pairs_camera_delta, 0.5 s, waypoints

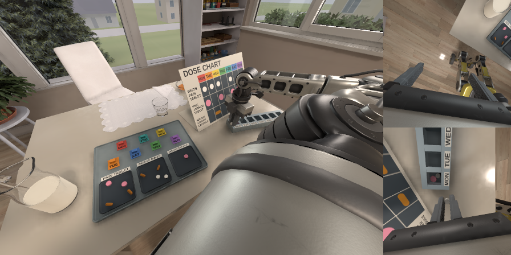R 190 -25 592, -1 70 72, 49 63 -61, 13. L -360 239 -56, 0 70 72, 67 -53 52, 110. Base. Head -48 46. Camera 1233, 0 -70 -72

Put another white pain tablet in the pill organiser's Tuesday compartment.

R: position x=+77 y=-21 z=+44 rotation rx=+0.2 ry=+0.2 rz=-0.4 grip=-3 | L: position x=+0 y=+0 z=+0 | base forward=+0 left=+0 turn_left=+0.0 | head pan=+0.7 tilt=-0.1
